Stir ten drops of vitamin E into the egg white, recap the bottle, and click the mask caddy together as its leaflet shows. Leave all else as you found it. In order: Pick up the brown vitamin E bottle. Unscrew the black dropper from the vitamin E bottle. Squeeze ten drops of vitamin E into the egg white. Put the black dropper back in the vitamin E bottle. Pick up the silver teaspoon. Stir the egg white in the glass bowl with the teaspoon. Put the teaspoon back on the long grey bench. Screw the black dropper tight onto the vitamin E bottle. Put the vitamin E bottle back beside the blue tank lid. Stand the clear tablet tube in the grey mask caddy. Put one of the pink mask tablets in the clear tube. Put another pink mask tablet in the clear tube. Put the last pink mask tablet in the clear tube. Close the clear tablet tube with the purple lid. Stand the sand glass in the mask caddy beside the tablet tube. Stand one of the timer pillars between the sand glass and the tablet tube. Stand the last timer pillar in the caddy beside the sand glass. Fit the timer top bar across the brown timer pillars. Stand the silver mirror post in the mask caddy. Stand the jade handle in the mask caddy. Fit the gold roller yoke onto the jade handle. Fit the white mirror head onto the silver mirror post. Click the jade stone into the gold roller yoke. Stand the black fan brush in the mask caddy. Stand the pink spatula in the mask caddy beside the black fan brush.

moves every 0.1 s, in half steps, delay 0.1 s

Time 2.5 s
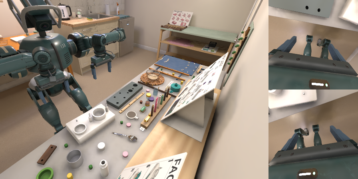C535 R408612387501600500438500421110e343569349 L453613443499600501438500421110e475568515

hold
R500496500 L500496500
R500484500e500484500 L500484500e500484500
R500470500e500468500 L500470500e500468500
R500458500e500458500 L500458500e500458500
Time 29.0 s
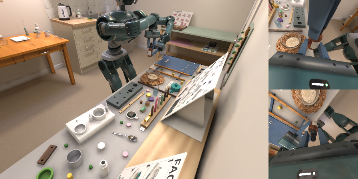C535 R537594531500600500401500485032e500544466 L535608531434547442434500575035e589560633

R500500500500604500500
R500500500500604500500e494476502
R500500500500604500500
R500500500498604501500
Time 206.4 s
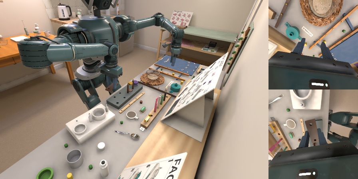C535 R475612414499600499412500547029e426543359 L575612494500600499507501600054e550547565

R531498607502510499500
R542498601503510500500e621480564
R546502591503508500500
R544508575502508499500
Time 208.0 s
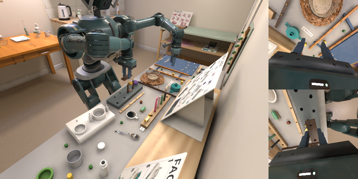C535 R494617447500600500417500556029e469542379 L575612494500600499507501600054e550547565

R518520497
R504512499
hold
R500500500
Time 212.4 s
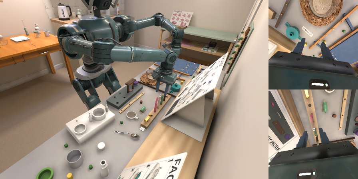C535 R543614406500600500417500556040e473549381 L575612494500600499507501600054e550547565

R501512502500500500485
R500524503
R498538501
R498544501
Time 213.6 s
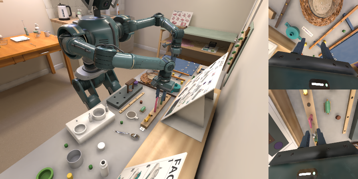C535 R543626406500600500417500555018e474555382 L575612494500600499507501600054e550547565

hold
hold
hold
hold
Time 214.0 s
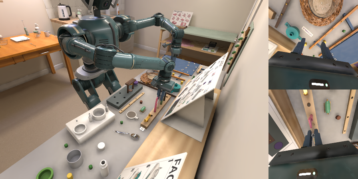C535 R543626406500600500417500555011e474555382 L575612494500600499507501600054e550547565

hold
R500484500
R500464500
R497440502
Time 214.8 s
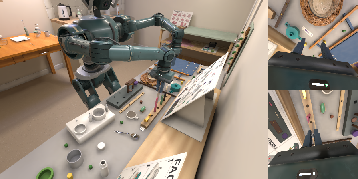C535 R538612408500600500415500553011e470548378 L575612494500600499507501600054e550547565

R401498538501486502500
R399500539501486502500
R399502539501486502500
R401500538500488503500
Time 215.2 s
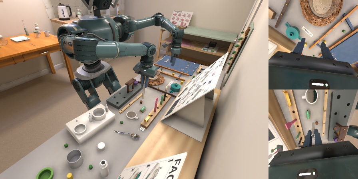C535 R517611417501600500410501544011e458543371 L575612494500600499507501600054e550547565

R402502537500488503500
R414508532501488502500
R432516526501490502500e483498490
R459524516
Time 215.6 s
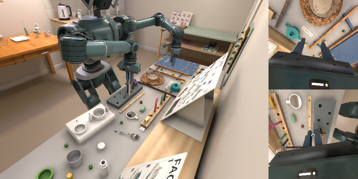C535 R496612425500600500406500535011e451543367 L575612494500600499507501600054e550547565

R485528506
R497520502
hold
hold
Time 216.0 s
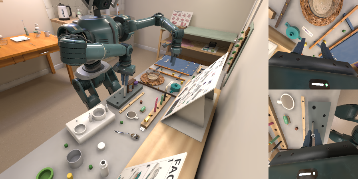C535 R491617427499600500406499533011e451544366 L575612494500600499507501600054e550547565

hold
hold
R500502500
R500506500
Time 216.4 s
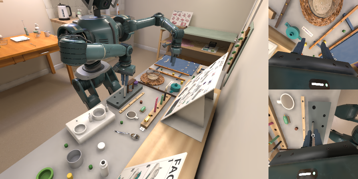C535 R491617427499600500406499533011e451544366 L575612494500600499507501600054e550547565

R500510500
R502512499
R500510500
R500510500
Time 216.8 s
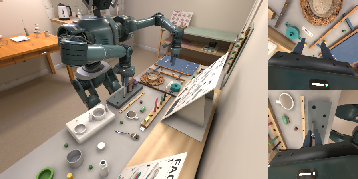C535 R491619427499600500406499533011e451545366 L575612494500600499507501600054e550547565

R500512500
R500512500
R500510500
R500510500
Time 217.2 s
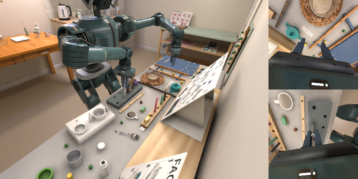C535 R491622427499600500406499533011e452547366 L575612494500600499507501600054e550547565

R500512500
R500512500
R500510500
R500510500
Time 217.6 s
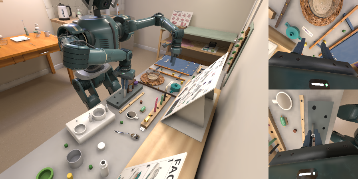C535 R491624427499600500406499533011e452548366 L575612494500600499507501600054e550547565

R500510500
R500506500
R500504500
hold
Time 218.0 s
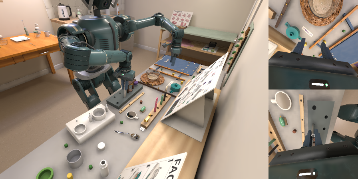C535 R491626427499600500406500533011e452549366 L575612494500600499507501600054e550547565

hold
R500502500
R500500500500498500514
hold
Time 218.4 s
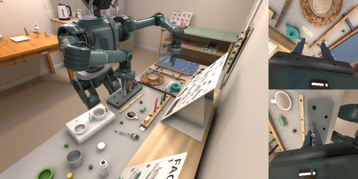C535 R491626427499600500406499533011e452549366 L575612494500600499507501600054e550547565

hold
hold
R500496500
R502482499
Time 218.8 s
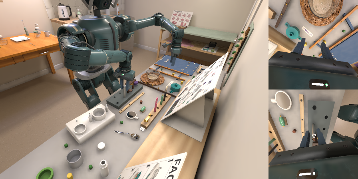C535 R491626427499600500405499532025e453549366 L575612494500600499507501600054e550547565

R502466499500500500516
R504444499
R513432498500502500500
R550456490500508500500e512476513
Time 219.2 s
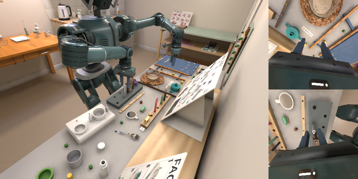C535 R491618427499600500405500532033e451545366 L575612494500600499507501600054e550547565

R588488484500512500500e537494522
R604504481500512500500e548506527
R607510482500512500500e553514530
R605512480500512500500e551516531
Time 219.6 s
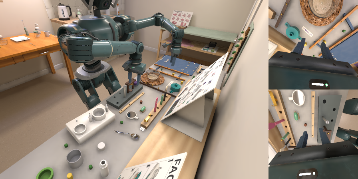C535 R508613424499600500408499540041e457543370 L575612494500600499507501600054e550547565

R605512480500514497500e553516537
R604512481499514498500
R605512480499512498500
R600512482500512497500
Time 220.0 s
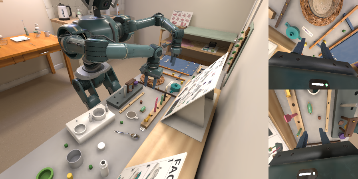C535 R534615419499600500413499550041e473548381 L575612494500600499507501600054e550547565

R588514484500512497500
R557522489
R525528496499502498500
R506520498
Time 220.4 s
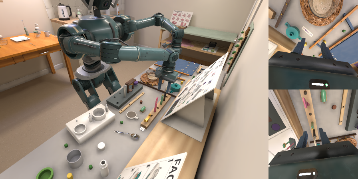C535 R549618416500600501417499555041e479552388 L575612494500600499507501600054e550547565

R502506499
hold
hold
hold
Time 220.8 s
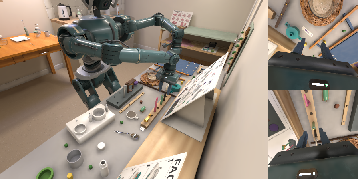C535 R550620415500600500417500555041e480553389 L575612494500600499507501600054e550547565

R500512500500500500486
R500526500
R498538501
R498542501
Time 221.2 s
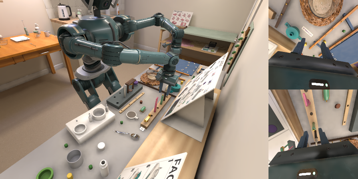C535 R550623415500600500417500555032e480555389 L575612494500600499507501600054e550547565

R498538501
R500530500
R500516500
hold
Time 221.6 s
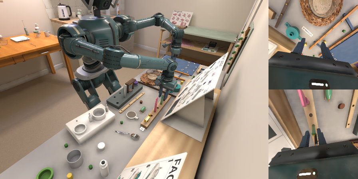C535 R550631416500600500417500555027e481559390 L575612494500600499507501600054e550547565

R500500500
R500500500498502501474
hold
R500500500500500500500
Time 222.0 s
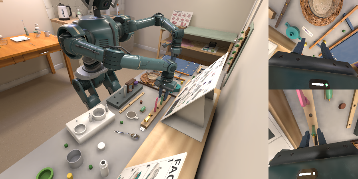C535 R550632416500600500417500556027e481560390 L575612494500600499507501600054e550547565

hold
hold
hold
hold
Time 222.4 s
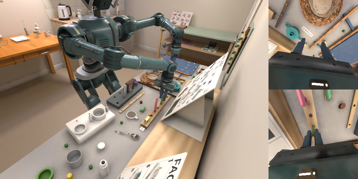C535 R550632416500600500417500556013e481560390 L575612494500600499507501600054e550547565

hold
hold
hold
R500484500
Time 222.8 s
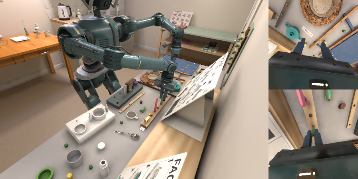C535 R550632416500600500417500556013e481560390 L575612494500600499507501600054e550547565

R500466500
R500444500
R497428500
R480422500500498500500
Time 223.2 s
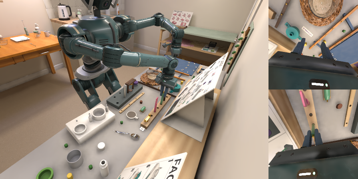C535 R550625416500600500417500556013e480556389 L575612494500600499507501600054e550547565

R456430498500494500500
R429462496500492500500
R408494495498490501500e442478444
R398510495500490503500e434484442
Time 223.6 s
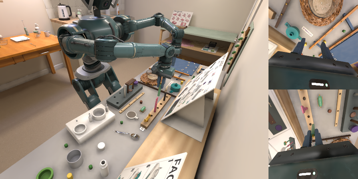C535 R540611415501600499415501553013e473547382 L575612494500600499507501600054e550547565

R396512496501490502500e432488446
R398512495501490502500
R398514495501488502500
R398514495501488502500
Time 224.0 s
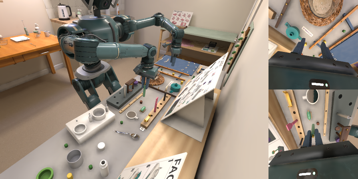C535 R518613414501600499411501546013e458544370 L575612494500600499507501600054e550547565

R398512495500490503500
R396512496500490503500
R401514495500490500500
R415520497500490500500e438508482
